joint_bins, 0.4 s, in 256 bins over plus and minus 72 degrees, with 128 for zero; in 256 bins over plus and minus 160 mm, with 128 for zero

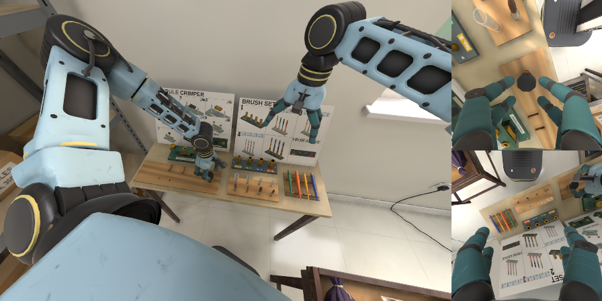R joints 109 1 -92 65 108 -97 -26, 487 46 369, 0 0 -100, 0 100 0, 112, tips 19 -66 131, 19 66 131, -19 66 131, -19 -66 131. L joints -53 134 16 123 90 -40 58, 368 275 97, 0 0 -100, -100 3 0, 36, tips 19 26 131, 19 -26 131, -19 -26 131, -19 26 131. Torso joints 768. Base. Camera 119 40 661, 54 32 -78, 51 -86 0

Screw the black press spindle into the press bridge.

128 128 128 128 128 128 128 255 128 128 128 128 128 128 128 128 128 128 128 128 120 131 129 124 124 132 132 83 128 128 128 128 128 128 128 128 128 128 128 128 128 128 128 128
